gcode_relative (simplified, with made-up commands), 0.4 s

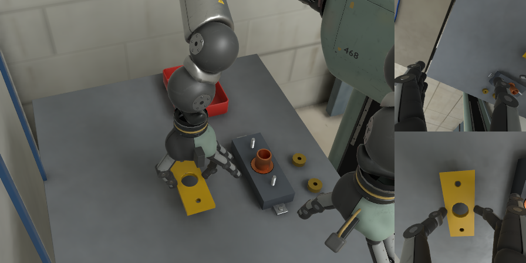R 547 -113 55, 1 0 -100, -91 40 -1, 50, tips 0 -35 145, 23 92 138, 0 33 146, -23 91 138. L 524 200 183, 0 0 -100, 0 -100 0, 126, tips 0 76 145, 23 -74 147, 0 -74 147, -23 -74 147. Base. Camera 915 284 785, -47 -48 -74, -73 68 2

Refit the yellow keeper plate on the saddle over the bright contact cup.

T1 G91 G1 X-57.8 Y25.0 Z30.3 A0.0 B0.0 C0.0 S34.6
T1 M100 (index) 0.0 -4.0 2.0
T1 M100 (ring) 0.0 -8.6 4.6
T2 G91 G1 X-0.4 Y0.1 Z0.2
